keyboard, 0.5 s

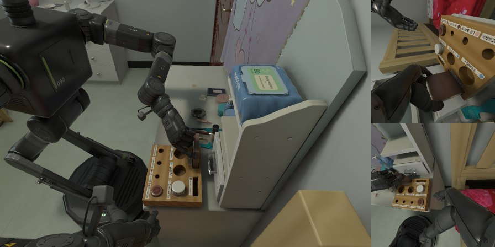R -127 475 188, -27 62 74, 86 49 -10, 96, tips 15 -12 123, 21 106 124, 4 106 125, -13 107 122, -28 104 102. L 28 520 426, 77 63 2, 2 -5 100, 50, tips 16 -7 124, 15 -99 125, 6 -45 63, -10 -43 56, -22 -42 51. Base. Camera 639, 0 71 71, 100 0 0

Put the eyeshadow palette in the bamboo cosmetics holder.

L> f9 x15
